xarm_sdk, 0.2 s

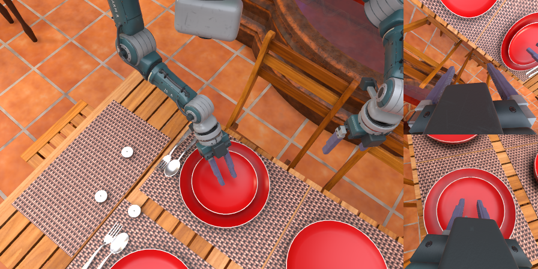R 396 20 786, 54 29 -79, 47 -88 0, 30. L 397 295 941, 0 0 -100, 0 -100 0, 80. Camera 654 -75 1636, -42 4 -91, 10 100 0
right.set_servo_cartesian([396.0, 20.5, 785.7, -179.8, -38.1, 27.8])
right.set_gripper_position(315)
left.set_servo_cartesian([397.1, 295.2, 941.3, 180.0, 0.0, 0.0])
left.set_gripper_position(850)

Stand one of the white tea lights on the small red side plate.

right.set_servo_cartesian([376.3, -24.4, 787.9, -179.8, -38.1, 23.8])
right.set_gripper_position(564)
left.set_servo_cartesian([397.0, 295.3, 941.2, 180.0, 0.0, 0.0])
